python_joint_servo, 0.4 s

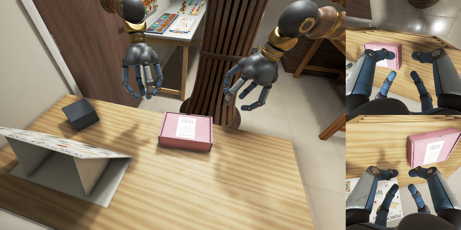R joints 69 74 -92 115 66 -70 4, 706 -298 999, 39 21 -90, 64 64 43, 47, tips 0 -33 179, 34 0 179, 0 34 179, -34 0 179. L joints 40 72 -87 110 78 -84 29, 639 46 997, 4 -26 -96, -78 60 -19, 70, tips 0 45 179, 44 0 179, 0 -45 179, -45 0 179. Torso joints 376. Base. Camera 1153 -66 1396, -66 -18 -73, -26 96 0
right.servo_j([1.198, 1.286, -1.602, 2.009, 1.146, -1.223, 0.069])
right.gripper.move(0.047)
right.move_thumb(0.000, -0.033, 0.179)
right.move_index(0.034, 0.000, 0.179)
right.move_middle(0.000, 0.034, 0.179)
right.move_ring(-0.034, 0.000, 0.179)
left.servo_j([0.699, 1.262, -1.515, 1.914, 1.358, -1.462, 0.509])
left.gripper.move(0.070)
left.move_thumb(0.000, 0.045, 0.179)
left.move_index(0.044, 0.000, 0.179)
left.move_middle(0.000, -0.045, 0.179)
left.move_ring(-0.045, 0.000, 0.179)
torso.move(0.376)
base.move(0.000, 0.000, 0.000)

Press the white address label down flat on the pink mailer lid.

right.servo_j([1.197, 1.287, -1.603, 2.010, 1.145, -1.224, 0.071])
right.gripper.move(0.048)
right.move_thumb(0.000, -0.034, 0.179)
left.servo_j([0.694, 1.263, -1.515, 1.908, 1.363, -1.467, 0.509])
left.move_thumb(0.000, 0.044, 0.179)
left.move_index(0.044, 0.000, 0.178)
